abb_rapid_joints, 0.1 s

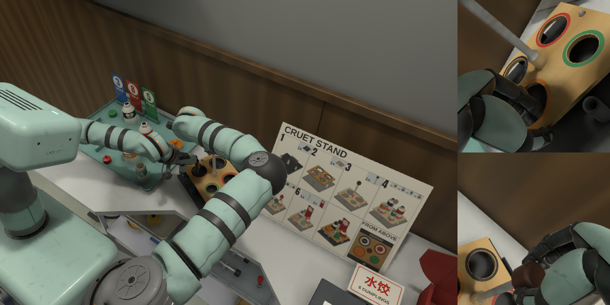R joints 102 35 -90 93 86 -87 119, 556 -9 973, -1 1 -100, 99 -10 -1, 22, tips 10 23 104, 19 57 105, 3 58 105. L joints 62 41 -66 103 57 -74 75, 513 57 842, 0 0 -100, -91 42 0, 9, tips 13 -29 104, 18 -49 105, 3 -50 105. Torso joints 246. Base. Camera -34 -464 1765, 56 38 -74, 56 -83 0
T_ROB_R: MoveAbsJ [101.9,35.2,-90.0,93.4,85.8,-86.8,119.4], vmax, fine, tool0;
T_ROB_R: g_MoveTo 22.1;
T_ROB_R: Set_thumb [10.0,22.5,103.9];
T_ROB_R: Set_index [19.1,56.7,104.9];
T_ROB_R: Set_middle [3.3,57.9,105.3];
T_ROB_L: MoveAbsJ [61.6,41.2,-66.4,102.9,56.6,-73.9,74.8], vmax, fine, tool0;
T_ROB_L: g_MoveTo 8.8;
T_ROB_L: Set_thumb [13.2,-28.5,103.9];
T_ROB_L: Set_index [18.2,-49.5,105.1];
T_ROB_L: Set_middle [3.1,-50.4,104.9];
Set_torso [246.4];
Set_base [0.0,0.0,0.0];

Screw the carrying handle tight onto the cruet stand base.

T_ROB_R: MoveAbsJ [107.2,26.9,-95.2,84.4,100.9,-101.7,146.1], vmax, fine, tool0;
T_ROB_R: g_MoveTo 7.2;
T_ROB_R: Set_thumb [15.6,40.6,98.0];
T_ROB_R: Set_index [16.8,43.8,100.9];
T_ROB_R: Set_middle [3.4,49.7,102.3];
T_ROB_L: MoveAbsJ [61.7,41.3,-66.4,103.0,56.7,-74.0,74.8], vmax, fine, tool0;
T_ROB_L: g_MoveTo 0.0;
T_ROB_L: Set_thumb [14.7,-45.2,97.3];
T_ROB_L: Set_index [17.1,-37.2,100.0];
T_ROB_L: Set_middle [3.2,-46.2,103.4];
Set_base [0.0,-0.2,0.0];
